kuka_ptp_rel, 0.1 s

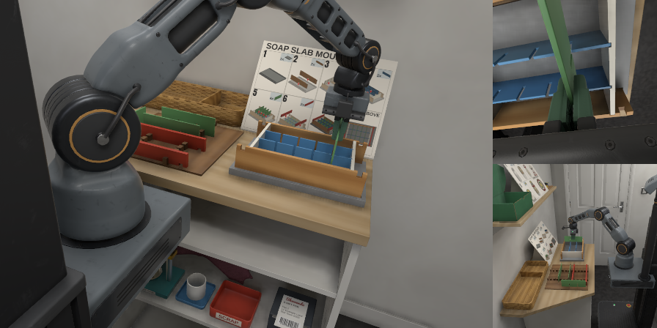R joints 38 40 77 2 61 -39, 501 -333 124, 4 0 -100, 2 -100 0, 3. Torso joints 505. Base. Camera -315 -343 415, 86 24 -46, 32 -94 11

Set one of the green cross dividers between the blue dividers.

PTP_REL {A1 0.01, A2 0.09, A3 0.23, A4 0.01, A5 -0.31, A6 -0.03}
GRIP(0.0)
